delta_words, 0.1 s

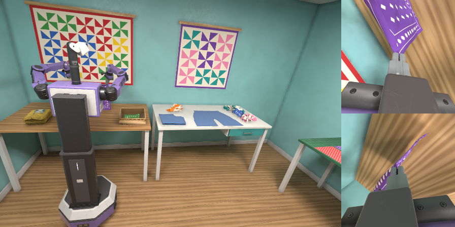R -703 500 1909, -35 91 24, 75 42 -51, 2. L -1032 501 1844, 23 91 35, -51 42 -75, 1. Base. Camera 881, 4 39 92, 100 -9 0

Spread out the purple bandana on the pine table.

R right 0 open 3 L right 0 tipaway 0 close 1
